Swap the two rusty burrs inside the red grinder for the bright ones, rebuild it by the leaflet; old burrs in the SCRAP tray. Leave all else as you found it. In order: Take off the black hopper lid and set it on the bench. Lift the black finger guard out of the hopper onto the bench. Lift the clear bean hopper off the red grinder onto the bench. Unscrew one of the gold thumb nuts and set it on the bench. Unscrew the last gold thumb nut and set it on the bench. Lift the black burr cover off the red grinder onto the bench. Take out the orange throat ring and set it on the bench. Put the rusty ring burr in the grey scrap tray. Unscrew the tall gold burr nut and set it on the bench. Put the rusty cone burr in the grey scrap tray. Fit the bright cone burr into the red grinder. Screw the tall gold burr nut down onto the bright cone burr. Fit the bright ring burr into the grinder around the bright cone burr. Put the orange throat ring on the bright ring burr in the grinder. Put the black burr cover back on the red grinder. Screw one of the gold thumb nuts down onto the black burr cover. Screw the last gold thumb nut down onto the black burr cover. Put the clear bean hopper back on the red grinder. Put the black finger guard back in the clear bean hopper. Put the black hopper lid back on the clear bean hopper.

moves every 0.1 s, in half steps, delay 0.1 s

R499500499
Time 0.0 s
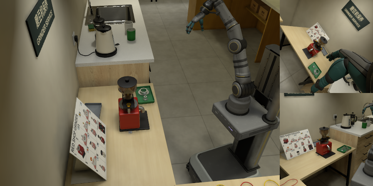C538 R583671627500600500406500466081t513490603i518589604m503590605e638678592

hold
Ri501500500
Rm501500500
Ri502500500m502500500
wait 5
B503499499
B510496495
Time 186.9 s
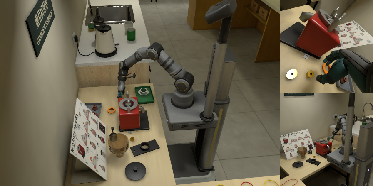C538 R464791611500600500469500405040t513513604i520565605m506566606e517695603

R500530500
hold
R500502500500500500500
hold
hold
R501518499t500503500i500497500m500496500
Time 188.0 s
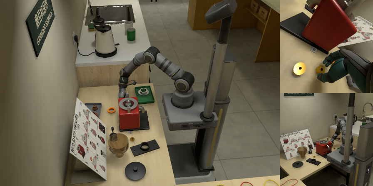C538 R464805611500600500469500405028t513519605i520559605m506559606e514703606

Rt500504500i500495500m500494500
Rt500504500i500495500m500494500
Rt500499500i500495500m500499499
Rt500508498i500497499m499496498
Rt501517495i499495498m499493496
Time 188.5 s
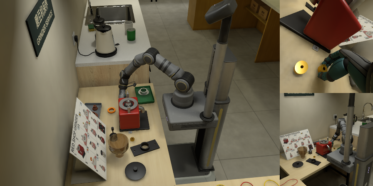C538 R464806611500600500469500405021t513520605i520553606m506553606e514703606

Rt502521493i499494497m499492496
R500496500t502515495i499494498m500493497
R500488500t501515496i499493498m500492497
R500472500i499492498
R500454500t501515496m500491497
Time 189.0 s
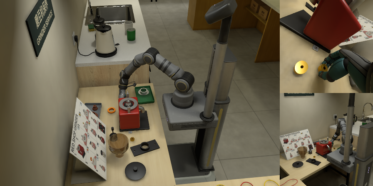C538 R464805611500600500469500405018t513523604i520554605m505553605e514702606

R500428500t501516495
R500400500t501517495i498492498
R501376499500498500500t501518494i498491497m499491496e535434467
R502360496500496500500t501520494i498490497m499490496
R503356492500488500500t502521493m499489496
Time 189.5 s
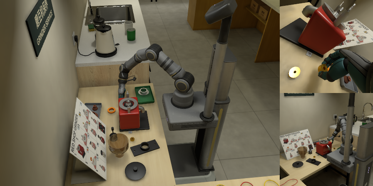C538 R464788611500600500469500405018t513523604i520554605m505552605e520691601

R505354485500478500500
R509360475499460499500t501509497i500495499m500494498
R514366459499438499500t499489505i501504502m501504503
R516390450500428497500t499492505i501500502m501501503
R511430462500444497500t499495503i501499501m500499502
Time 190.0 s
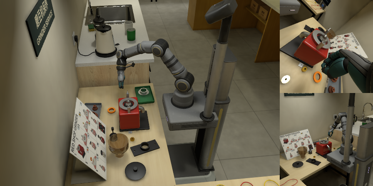C538 R466759606499600500494500400000t514535602i519548604m505544604e527682595

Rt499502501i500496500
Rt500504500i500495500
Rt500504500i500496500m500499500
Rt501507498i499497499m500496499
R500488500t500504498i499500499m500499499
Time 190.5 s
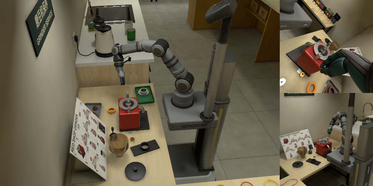C538 R467752602501600500513500401000t513535605i520543605m505543605e526682594

R500470500t500493500i501509501m500509501
R500460497500512500500t499481501i501518501m501520501
R502464493500534500500t500478501i500520500m500522500
R502482487500560500500t500484500
R505504482500586500500
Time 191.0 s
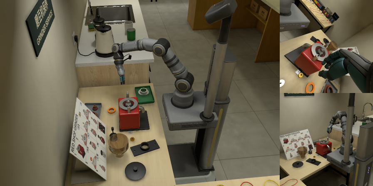C538 R467747602501600500503500400031t513518605i520561606m506561606e531679593

R504532477500600500500
R505564476499608501500
R504596477500596503500
R503622483501578501500
R502638490503554500500
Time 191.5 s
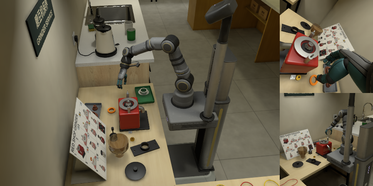C538 R467757597500600499439499421040t513513604i520565605m505566605e541673588

R503646494501534499500
R501646499500520500500
R499500501500500500500m500499500
R492502500500500500500
R493502498i500503503
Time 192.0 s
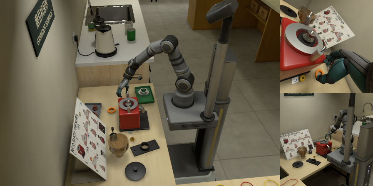C538 R467771596498600498425497434039t513513604i520563603m505565605e538674589

hold
Ri500505502
hold
R497504500i500507501
R499502501
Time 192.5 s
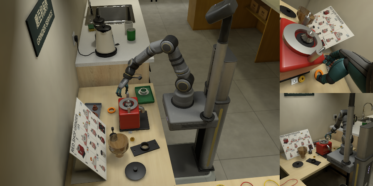C538 R467770595498600497425497434038t513513604i520562606m505565605e538674589

R499500501i500508501
R499498501
Ri500507500
R497494503501498499500t500503500i500499500m500498500
R497484517500500497500i500495499m500499500
R496478534495504494500t500510498i500490498m500496499
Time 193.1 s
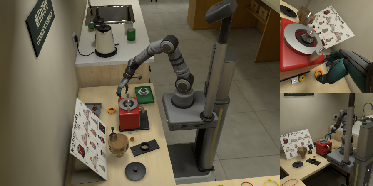C538 R467769596499600498425498434038t513515605i520566606m505564605e539674589

R495490551479520481500t501517496i499488497m500493498
R492516559460536469500t500500501i500499500m500499500
R491544561443550460500t500494501m500501501
R491566555432556459500
R494586541426556462500
